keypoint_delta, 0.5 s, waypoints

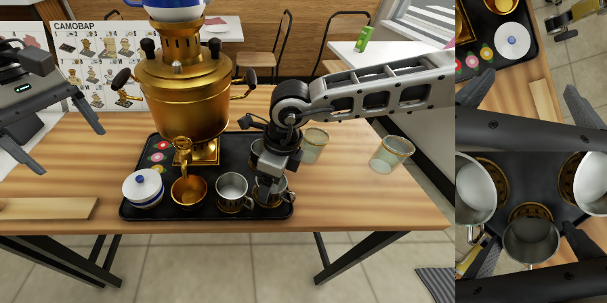R 100 382 269, 0 100 0, 48 0 88, 88. L -277 244 248, 22 97 -13, -49 0 -87, 100. Base. Head 0 46. Camera 439, 0 72 69, 100 0 0

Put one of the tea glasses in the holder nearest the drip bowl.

R522442513466498523486497511 L500500500 B500500500
